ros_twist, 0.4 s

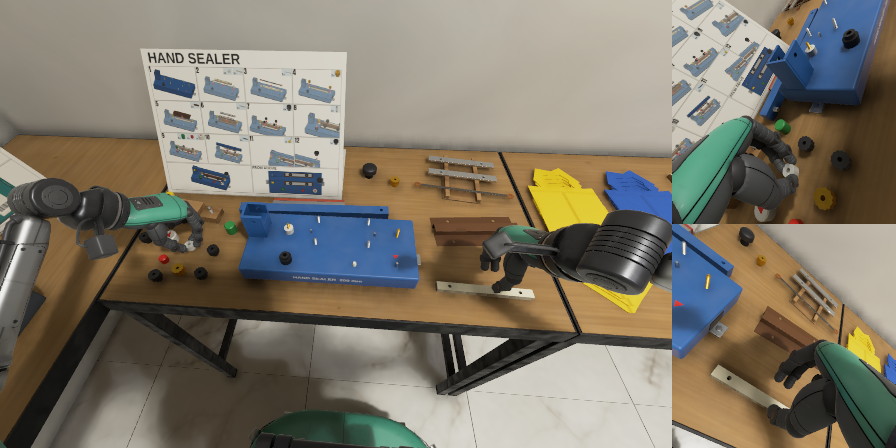R 401 -241 55, -11 1 -99, 99 -3 -11, 27, tips 15 26 124, 24 68 125, 7 68 125, -10 40 66, -22 39 59. L 443 326 36, 0 0 -100, -77 64 0, 8, tips 16 -33 124, 24 -57 125, 7 -56 125, -9 -40 59, -21 -40 54. Base. Head 4 43. Camera 151 6 495, 61 6 -79, 8 -100 -1

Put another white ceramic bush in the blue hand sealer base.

right_twist: {linear: {x: -0.008, y: 0.002, z: -0.033}, angular: {x: 0.00, y: 0.01, z: 0.01}}
right_gripper: {position: 0.027}
right_thumb: {thumb_x: 0.000, thumb_y: 0.000, thumb_z: 0.000}
right_index: {index_x: 0.000, index_y: 0.000, index_z: 0.000}
right_middle: {middle_x: 0.000, middle_y: 0.000, middle_z: 0.000}
right_ring: {ring_x: 0.000, ring_y: 0.000, ring_z: 0.000}
right_little: {little_x: 0.000, little_y: 0.000, little_z: 0.000}
left_twist: {linear: {x: 0.000, y: 0.000, z: 0.000}, angular: {x: 0.00, y: 0.00, z: 0.00}}
left_gripper: {position: 0.000}
left_thumb: {thumb_x: 0.000, thumb_y: 0.000, thumb_z: 0.000}
left_index: {index_x: 0.000, index_y: 0.000, index_z: 0.000}
left_middle: {middle_x: 0.000, middle_y: 0.000, middle_z: 0.000}
left_ring: {ring_x: -0.001, ring_y: -0.003, ring_z: -0.006}
left_little: {little_x: -0.001, little_y: -0.003, little_z: -0.004}
cmd_vel: {linear: {x: 0.000, y: 0.000}, angular: {z: 0.000}}
head: {pan: 0.00, tilt: 0.00}
